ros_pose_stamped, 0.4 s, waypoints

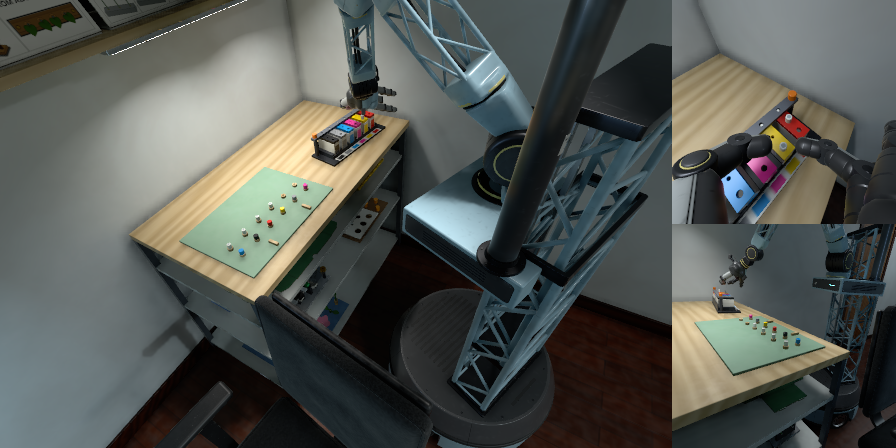R 766 -145 964, 60 -47 -65, -61 -79 1, 27, tips 0 -26 158, 30 125 157, 0 24 160, -30 123 158. Base. Camera -237 684 1606, 60 -38 -70, -61 -79 -9
pose: {position: {x: 0.7656, y: -0.1450, z: 0.9637}, orientation: {x: 0.861, y: -0.289, z: 0.395, w: 0.137}}
gripper: {position: 0.0269}
thumb: {thumb_x: 0.0000, thumb_y: -0.0262, thumb_z: 0.1577}
index: {index_x: 0.0303, index_y: 0.1248, index_z: 0.1568}
middle: {middle_x: 0.0000, middle_y: 0.0240, middle_z: 0.1602}
ring: {ring_x: -0.0303, ring_y: 0.1234, ring_z: 0.1582}
base: {forward: 0.0000, left: 0.0000, turn_left: 0.000}

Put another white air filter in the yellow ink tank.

pose: {position: {x: 0.7676, y: -0.1464, z: 0.9683}, orientation: {x: 0.944, y: -0.248, z: 0.209, w: 0.058}}
gripper: {position: 0.0266}
thumb: {thumb_x: 0.0000, thumb_y: -0.0260, thumb_z: 0.1578}
index: {index_x: 0.0303, index_y: 0.1247, index_z: 0.1569}
middle: {middle_x: 0.0000, middle_y: 0.0239, middle_z: 0.1604}
ring: {ring_x: -0.0303, ring_y: 0.1244, ring_z: 0.1571}
